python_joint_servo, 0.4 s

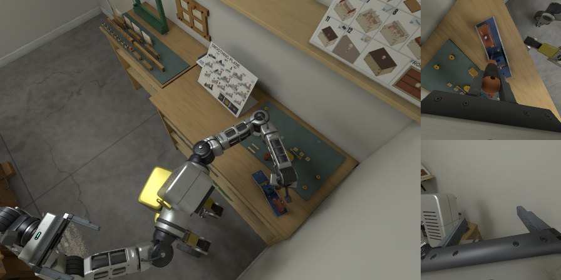R joints 58 146 47 70 -38 115 -159, -39 -273 683, 97 6 -24, 8 -99 7, 110. L joints 100 53 -90 108 -85 102 -21, 416 245 185, -2 12 -99, -97 -23 -1, 31. Torso joints 435. Base. Camera 314 -164 1321, -23 41 -88, 93 37 -7
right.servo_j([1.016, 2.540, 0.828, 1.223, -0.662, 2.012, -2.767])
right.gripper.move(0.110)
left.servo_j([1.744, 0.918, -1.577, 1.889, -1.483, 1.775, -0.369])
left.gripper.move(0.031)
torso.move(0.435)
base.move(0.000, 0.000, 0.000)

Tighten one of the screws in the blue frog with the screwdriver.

left.servo_j([1.742, 0.916, -1.574, 1.885, -1.479, 1.780, -0.329])
left.gripper.move(0.000)
